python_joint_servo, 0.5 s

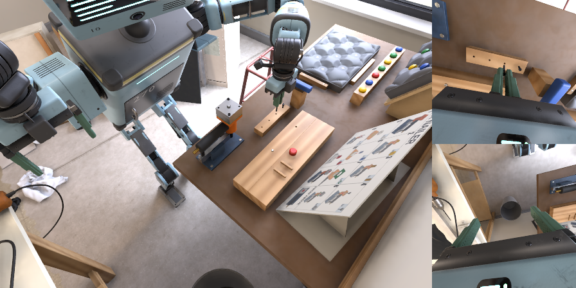R joints 38 132 24 112 -39 97 -147, 340 -344 362, 0 0 -100, 0 100 0, 110. L joints 131 58 -98 118 95 -88 60, 454 266 91, -1 -1 -100, 0 100 -1, 7. Torso joints 344. Base. Camera 787 -312 768, -45 37 -82, 71 69 -8
right.servo_j([0.663, 2.304, 0.422, 1.960, -0.683, 1.693, -2.570])
right.gripper.move(0.110)
left.servo_j([2.292, 1.009, -1.705, 2.060, 1.667, -1.537, 1.046])
left.gripper.move(0.007)
torso.move(0.344)
base.move(0.000, 0.000, 0.000)

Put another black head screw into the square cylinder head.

right.servo_j([0.664, 2.305, 0.423, 1.959, -0.683, 1.694, -2.570])
left.servo_j([2.388, 0.878, -1.603, 2.056, 1.815, -1.643, 1.188])
left.gripper.move(0.000)
